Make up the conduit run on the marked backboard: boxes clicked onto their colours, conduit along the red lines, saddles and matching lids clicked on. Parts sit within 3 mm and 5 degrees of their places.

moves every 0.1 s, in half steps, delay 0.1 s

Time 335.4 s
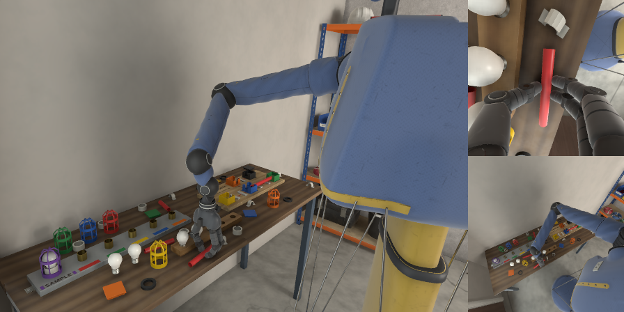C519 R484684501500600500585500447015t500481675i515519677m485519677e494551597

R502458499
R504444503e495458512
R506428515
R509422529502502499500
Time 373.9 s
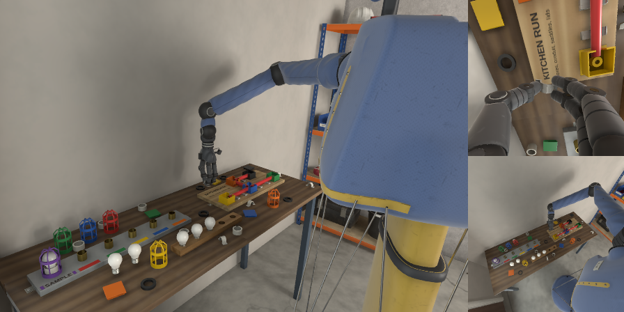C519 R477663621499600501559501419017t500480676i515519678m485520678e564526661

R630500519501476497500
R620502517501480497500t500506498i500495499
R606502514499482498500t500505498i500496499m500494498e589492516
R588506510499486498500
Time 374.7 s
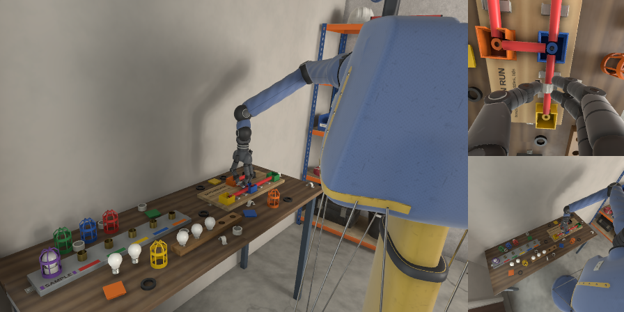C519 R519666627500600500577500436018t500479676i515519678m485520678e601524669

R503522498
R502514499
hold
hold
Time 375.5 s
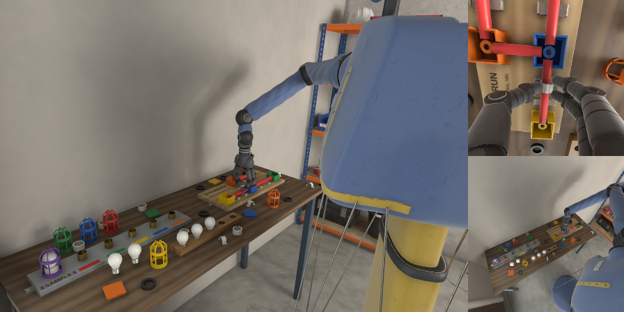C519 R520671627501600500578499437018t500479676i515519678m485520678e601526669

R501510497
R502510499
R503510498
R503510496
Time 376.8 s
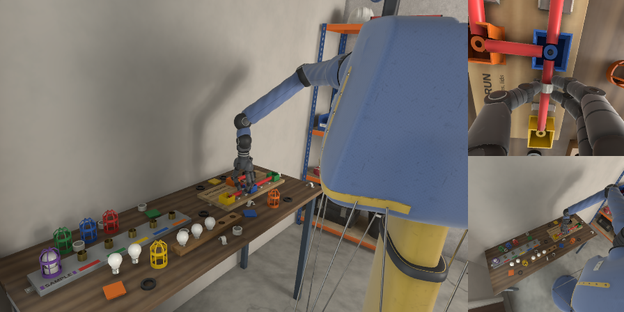C519 R520676627503600500579498439018t500479676i515519678m485520678e597528669

Rt500498500i500502500m500501500
R501494497t500497500i500503500m500503500
R501486497t500497500i500504500m500504500
R503478496t500495500i500507500m500506500
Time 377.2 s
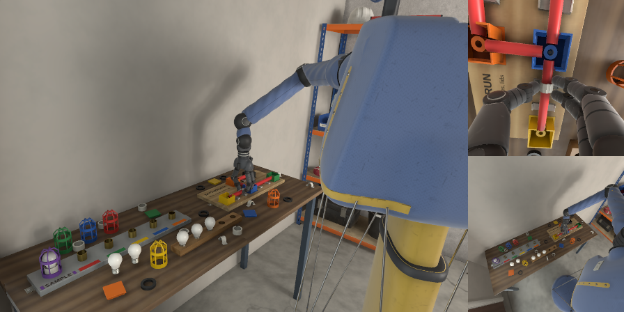C519 R520676627503600500579498439022t500477676i515521678m485521678e597528669

R508472493501504502500
R514470488502506503500t500497500
R521478481502506503500t500498500
R527488475502504503500
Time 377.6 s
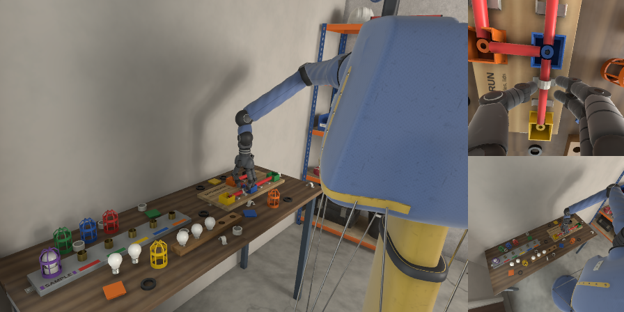C519 R522671627502600501578499438032t500472676i515527678m485527678e601526669

R522498478
R515504487501502502500e507498501
R508508493e500498500
R503508496
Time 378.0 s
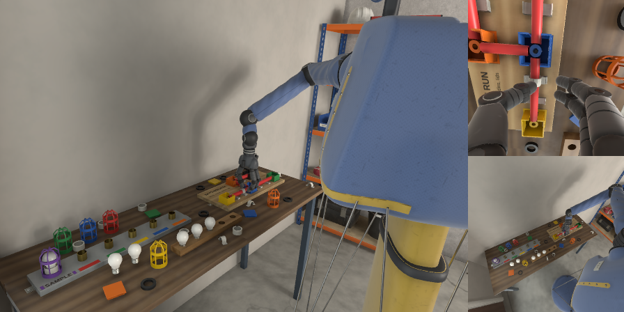C519 R526671623500600502577501436034t500471676i515527678m485527678e604526669

R501504497
hold
hold
hold
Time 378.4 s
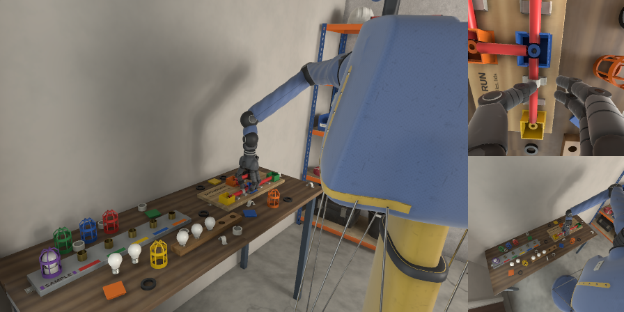C519 R526672623499600502576502436033t500471676i515527678m485527678e603526669

R503504498
R503510498t500499501
R503516496
R504524495
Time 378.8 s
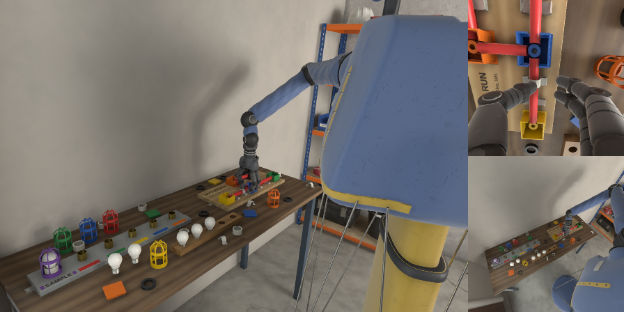C519 R526672623499600502576503436033t500472676i515527678m485527678e604526669

R505530497
R505532497t500498502
R507532496t500497503
R508528493t500496504
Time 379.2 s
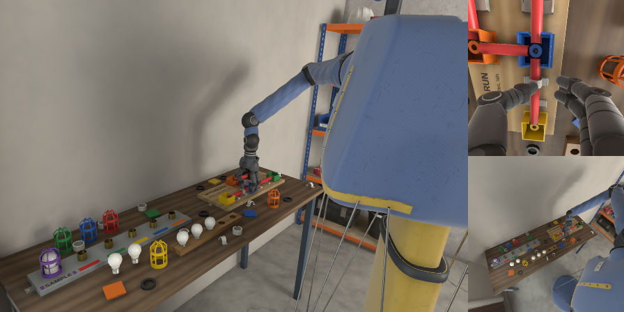C519 R525673623496600504576505435031t500474674i515527678m485527678e604527669

R508516493t500495505
R507504496493498492500t500495505
R508502498493490492500t500495504
R508500498494482494500
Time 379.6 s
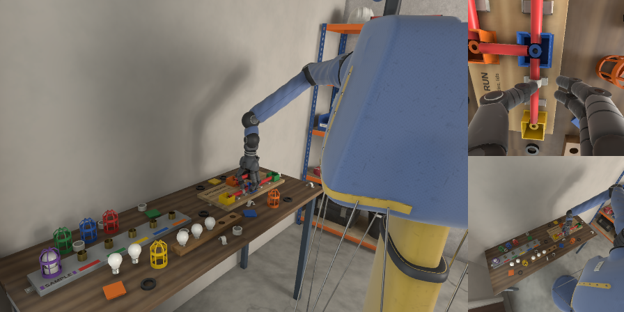C519 R526672623497600503577504436032t500473677i515527678m485527678e604527669

R506502499497486495500t500494502
R503502498497494495500
hold
hold
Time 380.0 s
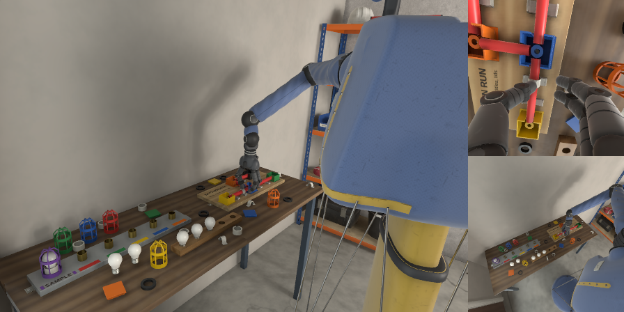C519 R526672623499600502582502442034t500470678i515527678m485527678e605526670

R502484495t500494500i500502500m500503500
R498466488t500492500i500504500m500504500
R488456466500504500500t500497499m500504500
R473460440500508500500t500501498e455492498
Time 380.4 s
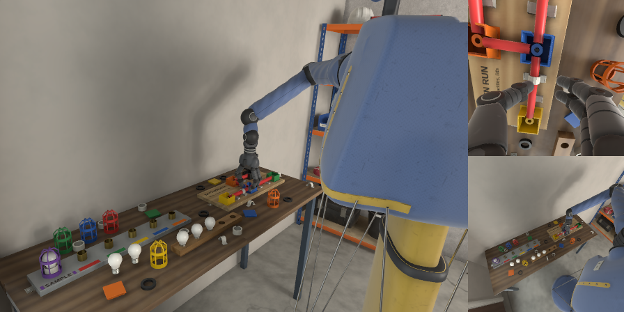C519 R526668622499600501581501442043t500464678i515530678m485530678e605526670

R457470407498512501500t500503499
R445478386498516501500t500502499
R444488376498520501500
R442494372498522501500e373520470
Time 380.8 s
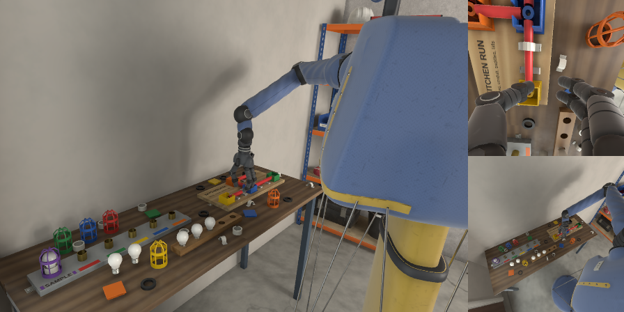C519 R516662602498600500575502434042t500466677i515531678m485531678e591526668

R445496370498524501500e369518463
R446496367497524504500e372520455
R453496368497526504500e378526447
R460496364497526504500e379526440
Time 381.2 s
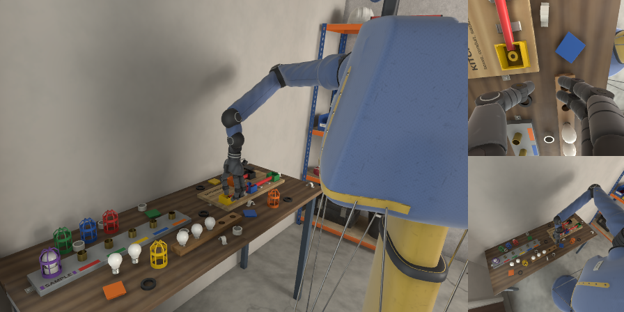C519 R504662576497600500563502422042t500467677i515531678m485531678e562530660

R468496362497524504500e381528432
R478498359499524503500e382534424
R494500359499522503500e389538418
R507504361499522503500e393538409
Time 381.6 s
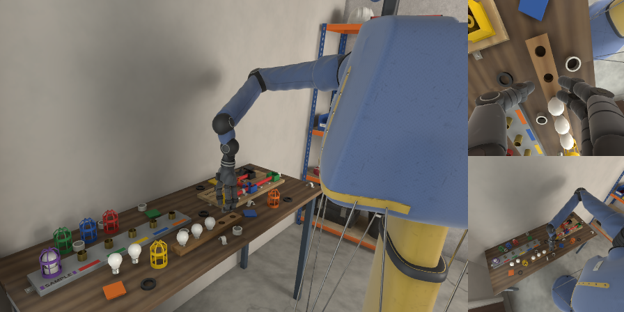C519 R498662547495600500548502412042t500467677i515531678m485531678e535536645

R512514379499518503500e413538418
R513526401499512503500e436542431
R510538437499508503500e466544452
R507542468e492540477
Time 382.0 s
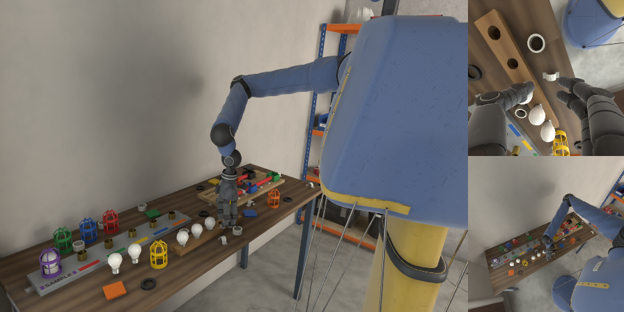C519 R499666524493600500537503407042t500467677i515531678m485532678e514544627

R503536489498502501500e508528498
R503524496
R502512499
R501502497500500500500
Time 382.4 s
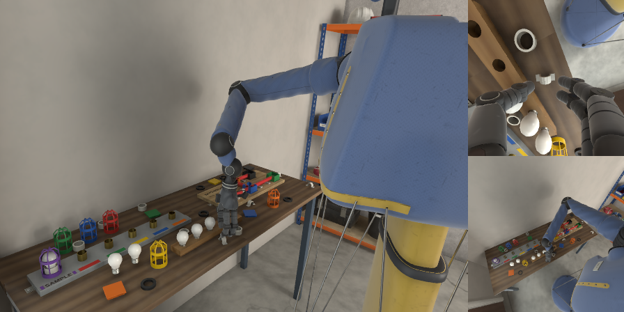C519 R500673522493600500536502407042t500467677i515531678m485532678e512550623

hold
hold
R503512496
R504526495
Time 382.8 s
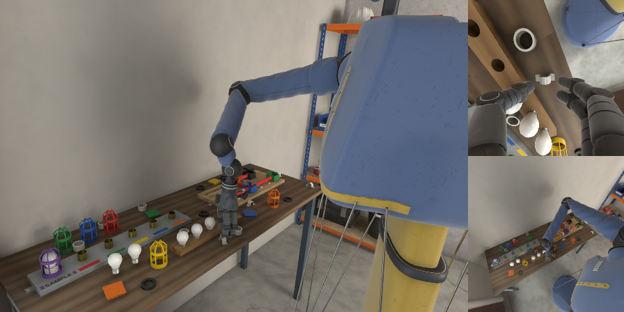C519 R500673522493600500536502407042t500467677i515531678m485532678e512551623

R504532495
R503530496498502501500
R501526497
R502518499
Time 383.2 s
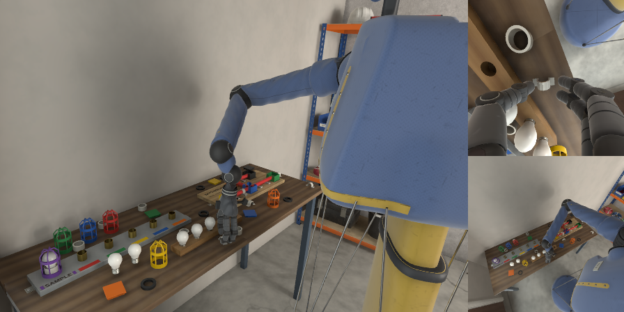C519 R500680521493600499535502406042t500467677i515531678m485532678e514555622

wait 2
R501498497
hold
Rt500504500i500496500m500496500
R500498500t500512500i500488500m500488500
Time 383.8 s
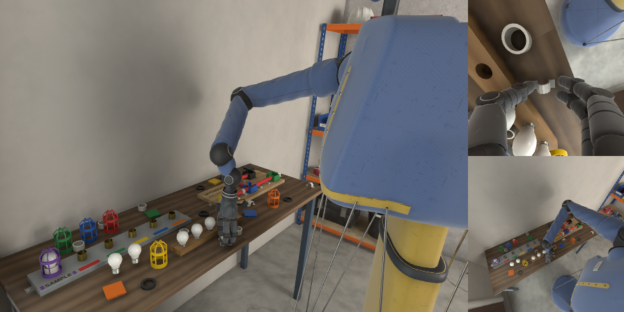C519 R500682521493600499535502406042t500467677i515531678m485532678e515557623

R499498503t500512500i500488500m500488500
R499496503t500502500i500499500m500498500
R499496503t500503499i500497499m500497499
Rt500506498i500494498m500495498
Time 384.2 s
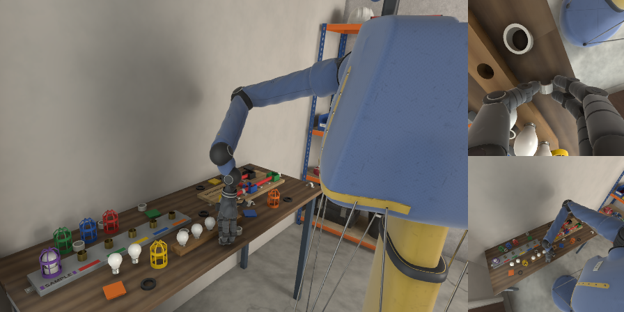C519 R500682522493600499535502406024t500476677i515523679m485522678e515557623

R500498500t500508498
Rt500499501i500498501m500501501
Rt500501500i500500501m500500501
Rt500504498i500497499m500497499
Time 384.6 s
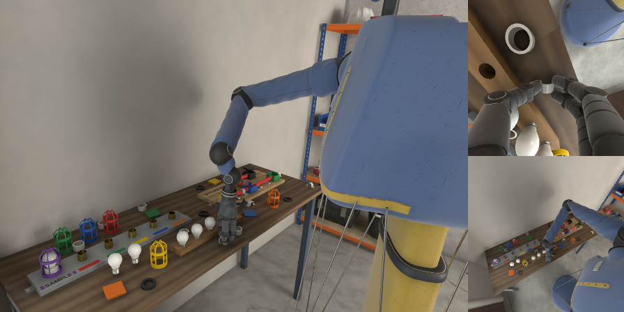C519 R499682523493600499535502406019t500479676i515521678m485520678e516557624

Rt500507497i500496498m500495498
Rt500505498i500497498m500497498
R502488499t500505499i500496499m500496499
R502476499i500495499
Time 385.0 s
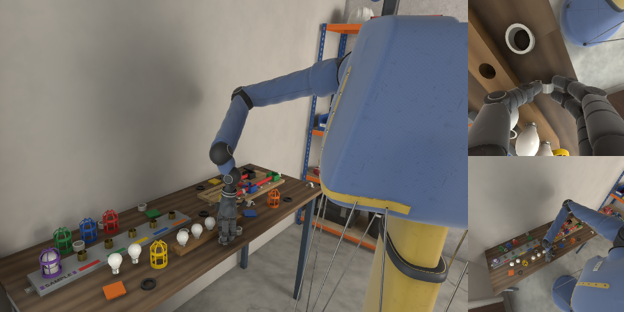C519 R499682523493600499535502406018t500479675i515520678m485520677e516557624

R501458497500498500500
R502442499502496499500e492458509
R499424507502494499500t500506498e495442519
R498416517500494500500i500494498m500496499e507436528
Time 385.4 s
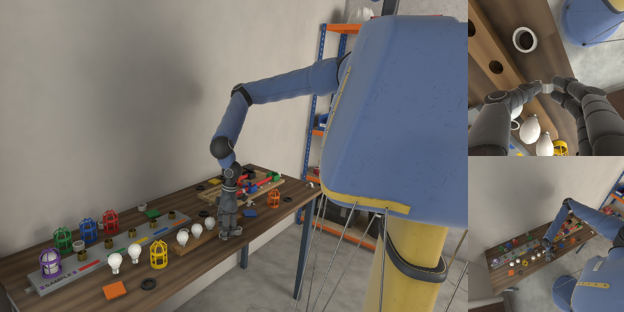C519 R499674523493600499536502407018t500479676i515520678m485519677e514552625

R495426535500494500500t500507498m500495499
R492444551500492500500t500508498i500493498
R492468571502490499500
R495486590502490499500t500508497m500495498
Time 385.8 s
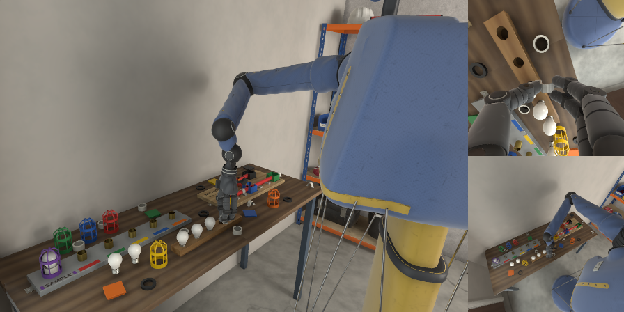C519 R498660530492600498541502409017t500480676i515520678m485519678e519540632

R504498608499488498500i500492497e609476588
R511498622499486498500e624472591
R519498632500484500500e639476587
R523498634500484500500e643476578
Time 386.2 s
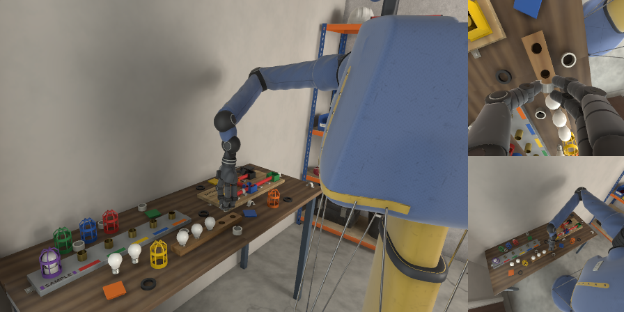C519 R499659552494600497549501413016t500480676i515520678m485519677e539534648

R525498635500484500500e645474570
R525498635500484500500e643476559
R527500634500484500500e637478547
R528502631501486502500e628480536
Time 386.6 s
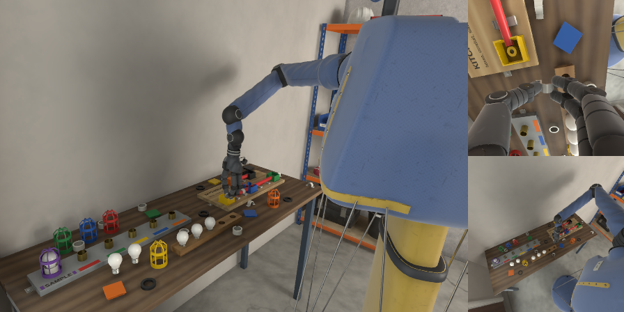C519 R503659581494600496559500419016t500480676i515520678m485519677e568529663

R526508621501488502500e614486528
R526514607502490499500e589490519
R519522586502492499500
R513530564500494500500
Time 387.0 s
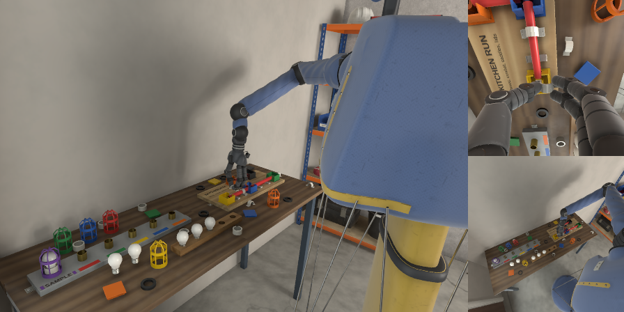C519 R509661606494600495566500425016t500480676i515520678m485519677e591525668

R509534536500496500500
R506534515
R503528501
R501520497
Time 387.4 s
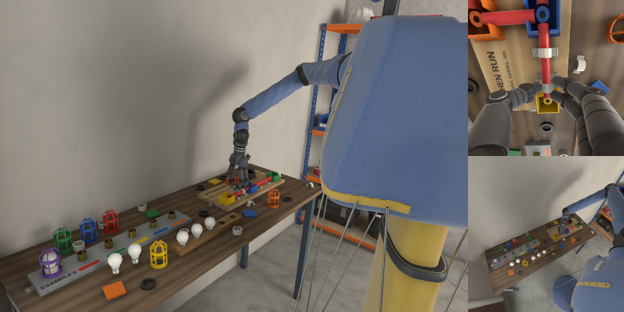C519 R511668616495600494568499427016t500480676i515520678m485519677e596527669

R501510497
hold
Rt500508497m500496499
hold
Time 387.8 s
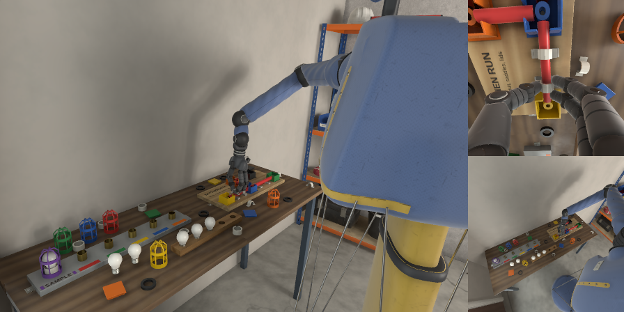C519 R511672616495600495568500427016t500480676i515520678m485519677e595528669

hold
R501502497502500499500
R501506497503500498500
R501508497
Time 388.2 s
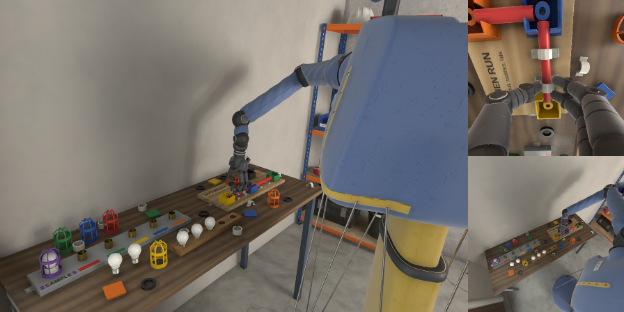C519 R511672616495600495568500427017t500480676i515520678m485519678e594528668

R501510497
R501510497
R503510496
R503506496
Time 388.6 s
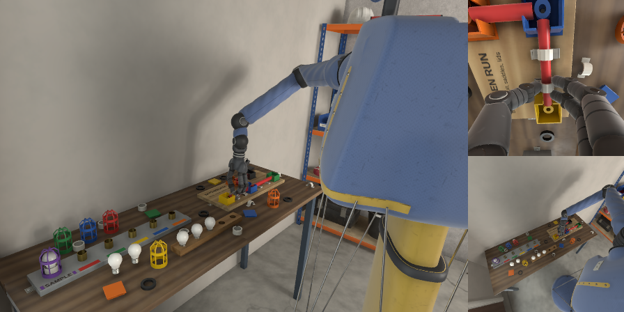C519 R511675616496600496568500427017t500480676i515520678m485519678e592530668

R502504499
R502500499
hold
hold
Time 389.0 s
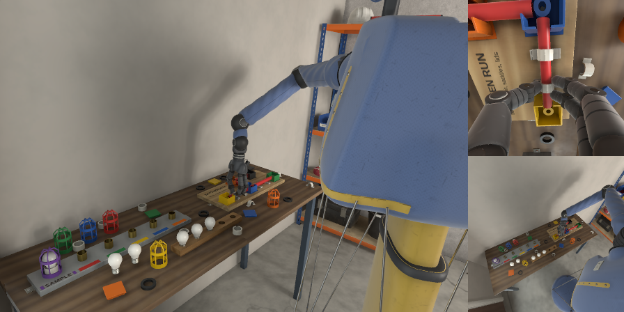C519 R511676616496600496568500427017t500480676i515520678m485519678e592530668

Rt500506498i500494498m500497500
R501500497t500502499i500498499m500499500
R501498497t500499500i500501500m500501500
R501496497t500498500i500502500m500502500
R502488499t500497500i500503500m500503500
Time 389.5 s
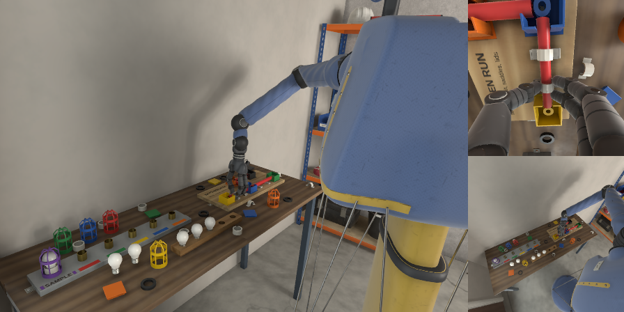C519 R511676616496600496568500427018t500479676i515521678m485520678e592530668

R503478496502498499500t500496500i500504500m500504500
R507470492503492496500t500493500i500506500m500506500e497484502
R513468486504488495500i500504500
R520476479506486494500
